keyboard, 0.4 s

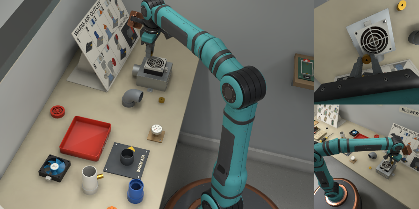R 64 1213 1503, 0 100 0, -36 0 -93, 25. Camera 1326, 6 71 70, 100 -8 0

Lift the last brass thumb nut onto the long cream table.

> q46 x24
